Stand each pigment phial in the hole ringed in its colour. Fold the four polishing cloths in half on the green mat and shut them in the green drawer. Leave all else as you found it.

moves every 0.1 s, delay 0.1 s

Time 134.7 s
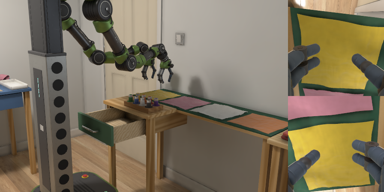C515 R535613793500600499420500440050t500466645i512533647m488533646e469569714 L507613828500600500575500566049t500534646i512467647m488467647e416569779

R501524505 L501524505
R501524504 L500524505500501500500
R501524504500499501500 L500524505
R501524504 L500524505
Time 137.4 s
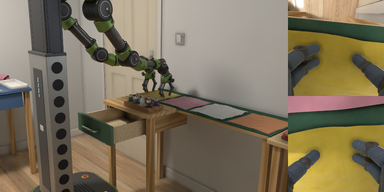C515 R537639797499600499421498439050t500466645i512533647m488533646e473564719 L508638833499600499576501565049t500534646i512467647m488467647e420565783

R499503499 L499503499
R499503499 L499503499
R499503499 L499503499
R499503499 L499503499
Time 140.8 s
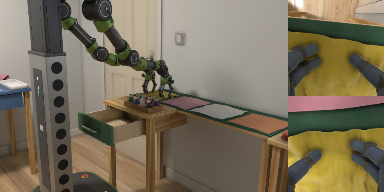C515 R537641797499600499421499439045t500469645i512530647m488532647e473563720 L508641833499600500576501565046t500530645i512464646m488469646e421563783

Ri500498500 Li500502501
Rt500497501m500495499 Li500504501m500501501
R500502500m500494499 L499504500i500505500m500503500
Rt500498501 Lt500504501i500506500m500504500
Rm500498500 L499503500i500507500
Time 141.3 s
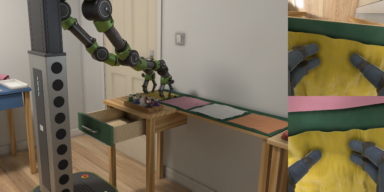C515 R537641797499600499421499439042t500469646i512529647m488528647e473563720 L508641833499600499576501565047t500530645i512465647m488468647e421563783

R500503499t500498501m500501500 Li500509500m500504500
Rm500502500 Li500510500m500502500
R499503499t500498501 L500503500t500503501i500511499
Rt500498501 L500502500i500512499
Ri500499499 Lt500502501i500512498
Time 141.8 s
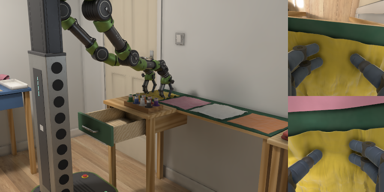C515 R537641798499600500421499439041t500470646i512529647m488527646e473563720 L508641833499600499576501565045t500531646i512466648m488472647e421563783

Rt500499500 Lt500502501i500509499
L499503500i500502499
Li500496500
hold
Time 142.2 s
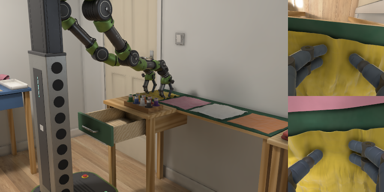C515 R537641798500600500420499439040t500470646i512527646m488528646e473563720 L508641833499600500576501565037t500529646i512478646m488472647e421564783

Li500495501
hold
R499504499
hold
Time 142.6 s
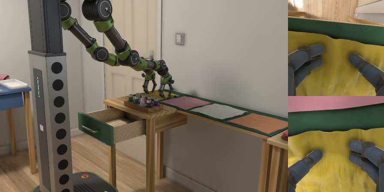C515 R537641798500600500420499439040t500470645i512527646m488528646e473563720 L508641833500600500576500565039t500529646i512473647m488472647e421564783

hold
R498503498t500499501 Li500498500
L499504499
hold
L498503499t500504501
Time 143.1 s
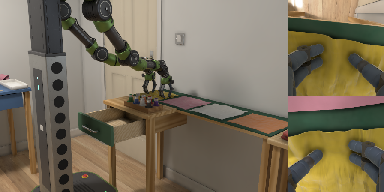C515 R537641798500600500421500439040t500470646i512527646m488528646e473563720 L508641833500600500576500565039t500529646i512472646m488472647e421564783

hold
hold
hold
hold
hold
hold
Lt500505501
Rt500500501
Rt500501500
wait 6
Li500500501
hold
Lt500504500
R498504498
hold
hold
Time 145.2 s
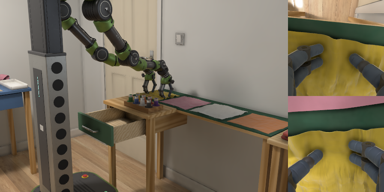C515 R537641798500600500421500439040t500471646i512527646m488528646e473563720 L508641833499600500576501565040t500530645i512472647m488472647e421564783

hold
R498503498
Li500499500
Lt500502501
hold
R498504498
Lt500502501
hold
R498503498
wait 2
Rt500498500i500503501m500502501 Lt500504501i500498500m500498500
